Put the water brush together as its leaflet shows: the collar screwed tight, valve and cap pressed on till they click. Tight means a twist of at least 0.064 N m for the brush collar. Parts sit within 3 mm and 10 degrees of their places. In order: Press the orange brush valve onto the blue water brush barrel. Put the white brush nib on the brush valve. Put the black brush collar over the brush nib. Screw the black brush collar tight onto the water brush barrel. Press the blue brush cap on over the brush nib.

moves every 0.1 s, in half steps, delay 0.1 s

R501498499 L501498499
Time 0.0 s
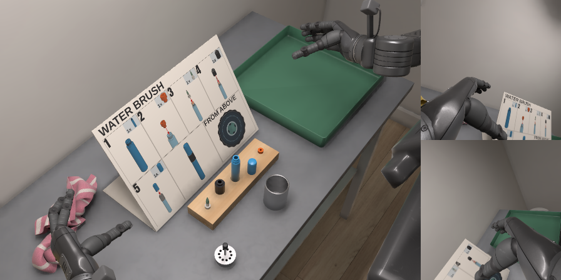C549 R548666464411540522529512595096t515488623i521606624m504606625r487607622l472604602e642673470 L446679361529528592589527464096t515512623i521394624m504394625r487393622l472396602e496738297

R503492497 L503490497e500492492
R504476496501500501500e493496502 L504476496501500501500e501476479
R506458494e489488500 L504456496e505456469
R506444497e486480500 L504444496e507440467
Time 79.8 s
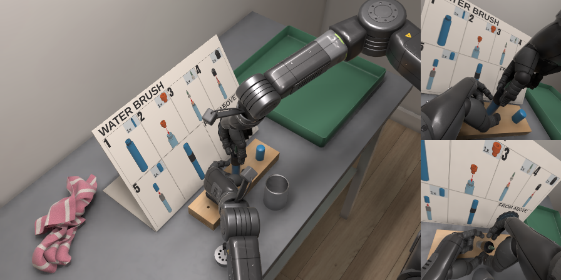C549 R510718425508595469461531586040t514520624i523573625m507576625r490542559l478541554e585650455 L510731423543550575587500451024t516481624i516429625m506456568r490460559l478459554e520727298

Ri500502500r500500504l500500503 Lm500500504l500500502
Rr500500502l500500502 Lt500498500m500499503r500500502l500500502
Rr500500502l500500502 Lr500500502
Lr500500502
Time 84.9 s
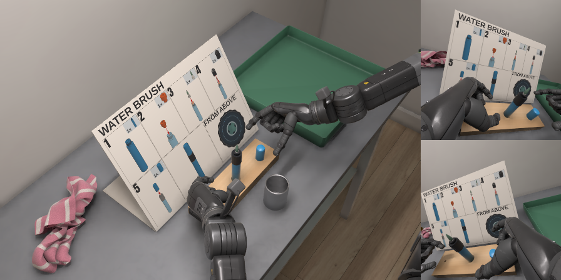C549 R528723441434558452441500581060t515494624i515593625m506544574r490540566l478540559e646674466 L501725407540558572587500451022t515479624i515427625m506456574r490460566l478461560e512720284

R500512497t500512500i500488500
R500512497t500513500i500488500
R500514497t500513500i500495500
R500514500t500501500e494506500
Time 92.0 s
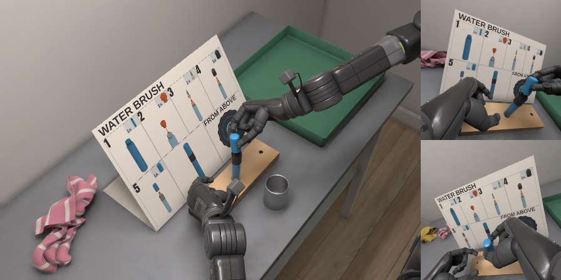C549 R511706426441556442442521579008t515530624i515562625m507546563r490543556l478542551e623665469 L500725407540557572587500451022t515479624i515427625m506456574r490460566l478461560e512720285

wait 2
R500502500
R501504501
R501504499
R503502497
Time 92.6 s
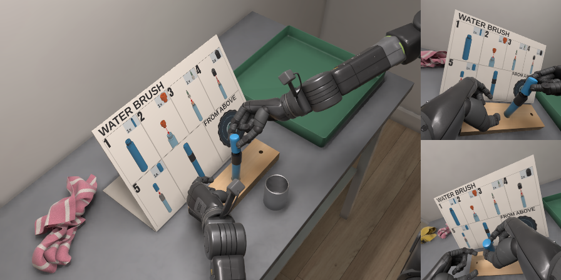C549 R510707426441556442442521579008t515530624i515562625m507546563r490543556l478542551e623665468 L500725407540557572587500451022t515479624i515427625m506456574r490460566l478461560e512720285

hold
R504500496503500503500
R504500493510500507500
R506502491514500511500
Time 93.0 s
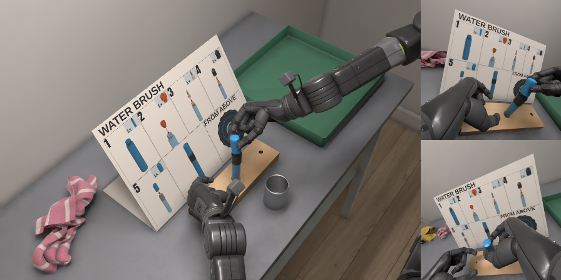C549 R511708426440556443442519579008t515530624i515562625m507546563r490543556l478542551e624667468 L500725407540557572587500451022t515479624i515427625m506456574r490460566l478461560e512720285

R506500491516500512500
R506502494517500511500
R504500493517500511500
R503498494513500510500
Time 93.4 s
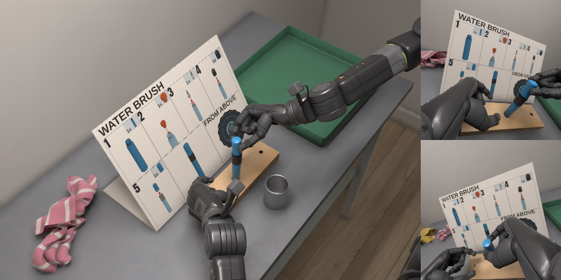C549 R512708425436557448441508581008t515530624i515562625m507546563r490543556l478542551e624670468 L501725407540558572587500451022t515479624i515427625m506456574r490460566l478461560e512720285

hold
R501498499503500503500
hold
hold
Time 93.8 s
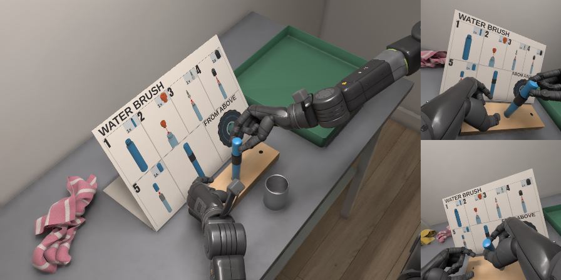C549 R512708425434557452441500581008t515530624i515562625m507546563r490543556l478542551e625672468 L500725407540558572587500451022t515479624i515427625m506456574r490460566l478461560e512720285

R501502499t503523492i504477491
R501504499t503528489i505473488
R501506499t503529489
R500508497t503529488i505472487
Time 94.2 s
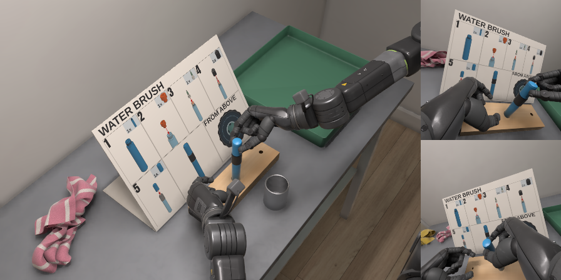C549 R512709425434557452441500581008t515531624i515562625m507546562r490543556l478542551e625672468 L500725407540557572587500451022t515479624i515427625m506456574r490460566l478461560e512720285

R500510497
R501510499
R501512499
R500514500
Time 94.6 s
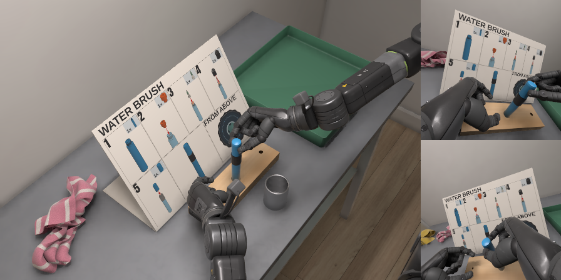C549 R512709425433557452441499581007t517531624i518562625m507546562r490543556l478542551e625673468 L501725407540557572587500451022t515479624i515427625m506456574r490460566l478461560e512720285

hold
hold
R500506497
R501502499
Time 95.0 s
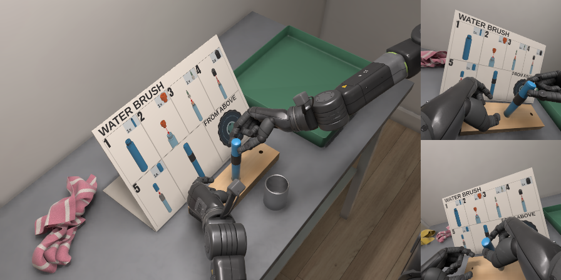C549 R512710425433557452441499581007t518532624i518562625m507546562r490543556l478542551e625674468 L501725406540557572587500451022t515479624i515427625m506456574r490460566l478461560e512720284

R501496499
R501492499e500488503
R500488497e496486501
R500486497
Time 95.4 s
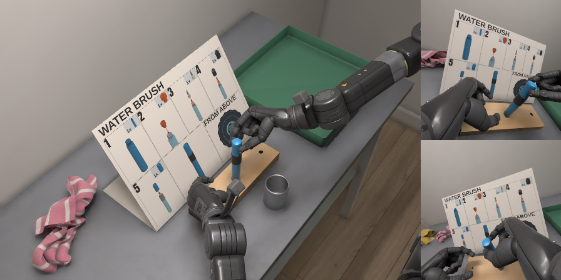C549 R512709425434557452441500581007t516531624i517562625m507546562r490543556l478542551e625672468 L500725407540558572587500451022t515479624i515427625m506456574r490460566l478461560e512720285

hold
R501494499
hold
hold
hold
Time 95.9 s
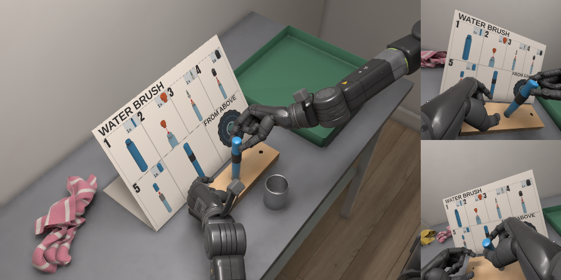C549 R512708425434557452441500581007t516532624i517562625m507546562r490543556l478542551e625671468 L500725407540558572587500451022t515479624i515427625m506456574r490460566l478461560e512720285

R501500499
R501502499
R501504499
R499504499
R500504497
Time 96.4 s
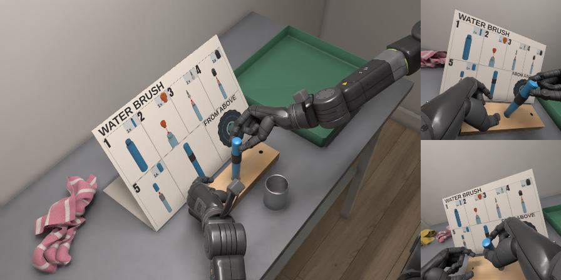C549 R512708425434557452441500581007t516532624i517562625m507546562r490543556l478542551e625672468 L501725407540558572587500451022t515479624i515427625m506456574r490460566l478461560e512720284

hold
R501498499
hold
Rt504528489i504471487
Rt504526490i503473488 Lt500501500i500499500
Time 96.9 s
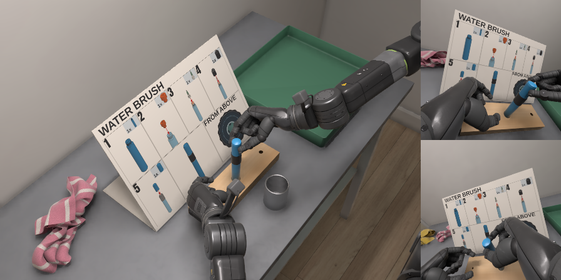C549 R512709425434557452441500581007t516532624i517562625m507546562r490543556l478542551e625672468 L500725407540557572587500451022t515479624i515427625m506456574r490460566l478461560e512720284

Rt502512496i502487496 L499494496t500507500i500493500
Rt499500500i502500500 L497490492t500513500i500488500
Rt499499500i501501500 L496486487t500515500i500485500
Rt500499500i501502500 L494484486
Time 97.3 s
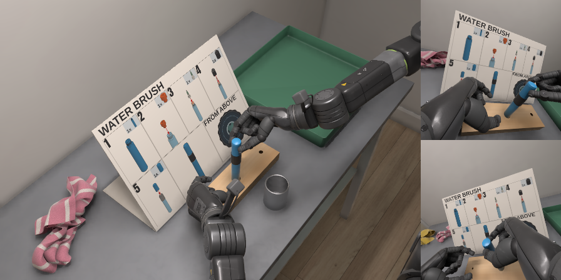C549 R512709425434557452441500581010t516530624i517564626m507546562r490543556l478542551e625672468 L500724406540558572587500451036t515488624i515418626m506456574r490460566l478461560e511720284

Rt500499500i500501500 L491480483
Rt500497500i500503500 L491478480e483482483
R510496504t500490500i499509500m500499505r500498504l501498502 L490476479e483480480
R523494514t500485500i499514500m500499506r500499503l500499503 L490474479
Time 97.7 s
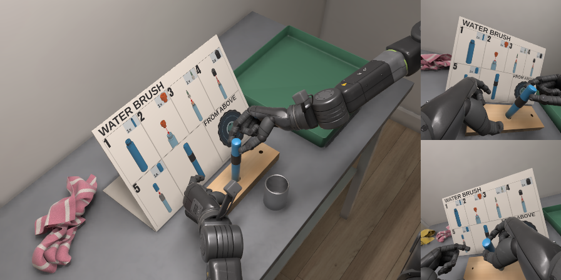C549 R512709425434557452441500581012t516528624i517566626m507546562r490543556l478542551e625672468 L498721403539558572587500452047t515495624i515411626m506456574r490460566l478461560e510718281

R537492525t499483500i498517500m499500506r500498507l500498506 L488472478
R547490532t500484500i499516500m499500506r500500504 L491474478
R557488539t500490500i499510500m500499505r500500504l500500503 L493476479
R564486543m500499504r500500502l501500502 L493478482
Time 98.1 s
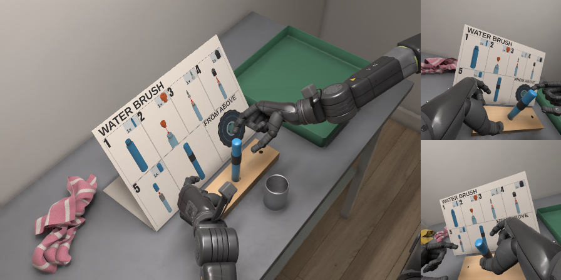C549 R518708429434557452441500581040t515510624i516585626m506545570r490541562l478539557e633670468 L496716399539557572587500452048t515496624i515411626m506456574r490460566l478461560e507714278

R566486544r500500502e583470489 L491480483
R560486542 L493482485
R551486536r500499501l500500501 L493484485
R544490529r500499501 L493486487
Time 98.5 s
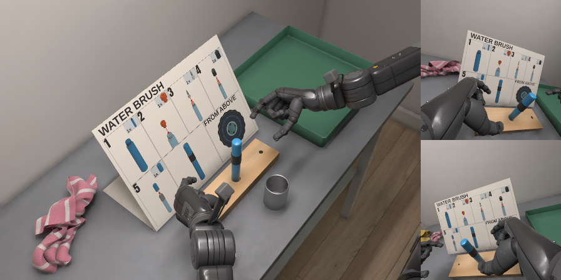C549 R530706438434557452441500581047t515505624i515589626m506544574r490541565l479539559e649665467 L495713396539558572587500451048t515496624i515411626m506456574r490460566l478461560e506711275

R534492522 L494486489
R526494519 L494488492
R516496512 L496492493
hold
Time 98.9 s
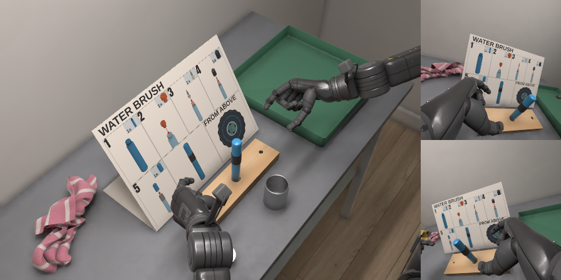C549 R537704443434557452441500581047t515505624i515589626m506544574r490540566l479539559e659663464 L494710394540558572587500451048t515496624i515411626m506456574r490460566l478461560e505710273

R501498499
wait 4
R499500499
hold
hold
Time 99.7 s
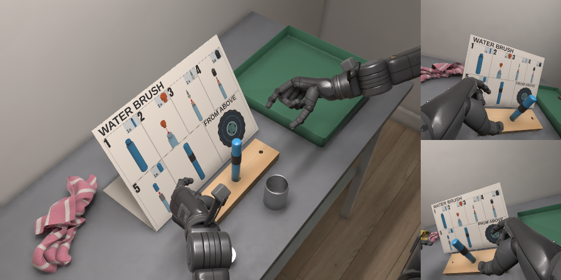C549 R538704444434557452441500581047t515505624i515589626m506544574r490540566l479539559e660663463 L493710393540558572587500451048t515496624i515411626m506456574r490460566l478461560e505709273

hold
hold
hold
hold
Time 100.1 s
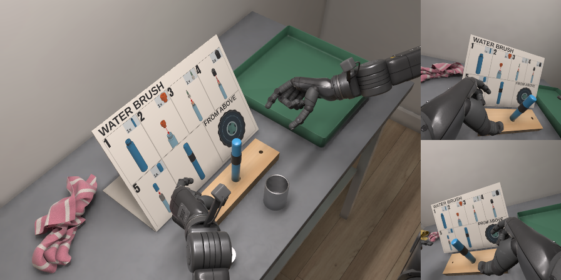C549 R538704444434557452441500581047t515505624i515589626m506544574r490540566l479539559e660663463 L493710393540558572587500451048t515496624i515411626m506456574r490460566l478461560e505709273

hold
hold
hold
hold
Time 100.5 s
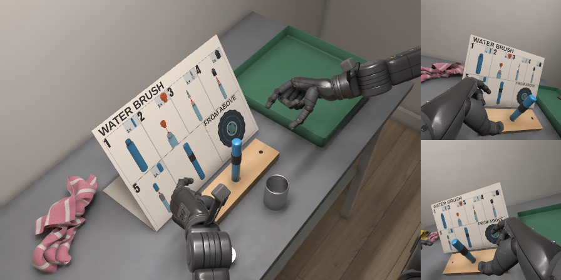C549 R538704444434557452441500581047t515505624i515589626m506544574r490540566l479539559e660663463 L493710393540557572587500451048t515496624i515411626m506456574r490460566l478461560e505709273

done
